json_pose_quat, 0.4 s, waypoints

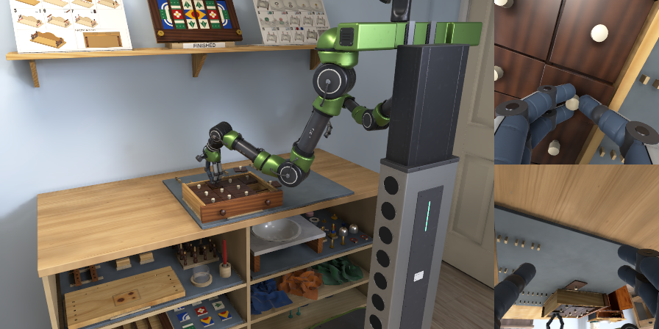R 709 -201 179, -24 44 -87, -88 -47 0, 83, tips 0 -51 146, 12 49 147, -12 50 146. L 535 490 96, -2 0 -100, 97 23 -2, 2, tips 0 10 146, 12 -10 147, -12 -10 147. Base. Camera -987 1109 723, 84 -43 -32, -46 -89 -1
{"right": {"position": [0.709, -0.201, 0.179], "rotation": [0.133, -0.829, 0.496, 0.222], "gripper": 0.083, "thumb": [0.000, -0.051, 0.146], "index": [0.012, 0.049, 0.147], "middle": [-0.012, 0.050, 0.146]}, "left": {"position": [0.535, 0.490, 0.096], "rotation": [0.009, -0.621, -0.783, 0.006], "gripper": 0.002, "thumb": [0.000, 0.010, 0.146], "index": [0.012, -0.010, 0.147], "middle": [-0.012, -0.010, 0.147]}, "base": [0.000, 0.000, 0.000]}

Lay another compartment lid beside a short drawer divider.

{"right": {"gripper": 0.084, "index": [0.012, 0.050, 0.147], "middle": [-0.012, 0.050, 0.147]}, "left": {"position": [0.536, 0.490, 0.087], "rotation": [0.008, -0.621, -0.784, 0.006], "gripper": 0.006, "thumb": [0.000, 0.012, 0.146], "index": [0.012, -0.012, 0.147], "middle": [-0.012, -0.012, 0.147]}}
